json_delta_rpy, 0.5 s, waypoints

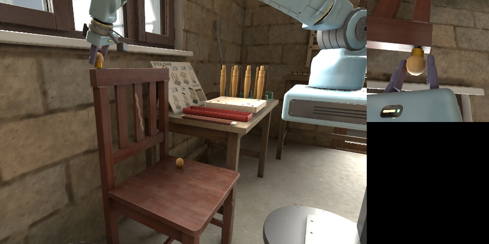R 708 412 902, 47 -2 -88, -26 95 -17, 43. Camera 115 873 892, 49 -83 -25, -86 -51 1

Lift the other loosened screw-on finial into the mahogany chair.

{"arm": {"position": {"x": 8.0, "y": -3.4, "z": 3.0}, "rotation": {"roll": 10.4, "pitch": -1.2, "yaw": -25.8}, "grip": 0.02}}
